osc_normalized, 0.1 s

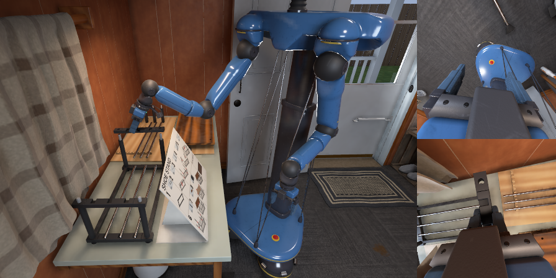R 676 -359 1027, 38 -27 -88, -59 -80 -1, 27. L 232 231 713, 0 0 -100, 10 -100 0, 94. Base. Camera 995 657 1549, -52 -69 -50, -79 61 -1

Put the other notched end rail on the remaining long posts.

[-0.002, 0.002, -0.025, 0.000, 0.000, 0.000, 1.00, 0.000, 0.000, 0.000, 0.000, 0.000, 0.000, -1.00, 0.000, 0.000, 0.000]
